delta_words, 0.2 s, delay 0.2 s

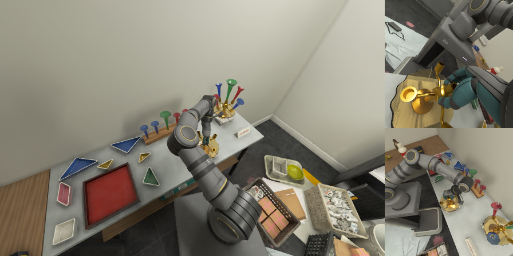R 93 616 438, 1 100 0, -16 0 -99, 28, tips 10 19 104, 20 59 105, 5 59 105. Camera 769, 2 76 65, 100 -3 0

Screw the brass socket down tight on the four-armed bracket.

R near 1 tipaway 0 open 14t502492500i500506500m500507500
